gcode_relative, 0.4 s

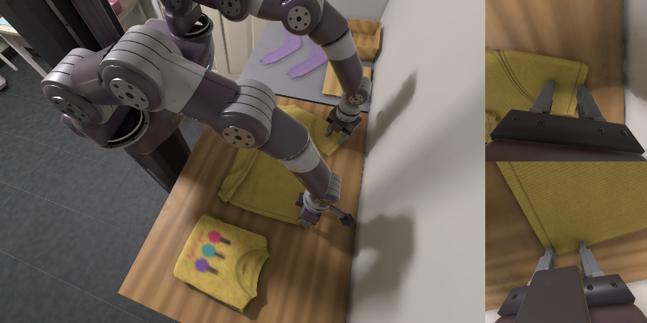R 532 -153 17, -1 1 -100, 12 99 1, 48. L 575 166 21, 1 -1 -100, 88 -47 1, 44. Base. Camera 451 -388 728, -22 44 -87, 94 33 -7

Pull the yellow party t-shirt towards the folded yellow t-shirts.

T1 G91 G1 X-0.1 Y0.1 Z-4.6 A-0.1 B0.0 C0.0 S48.7
T2 G91 G1 X-0.2 Y0.2 Z-5.4
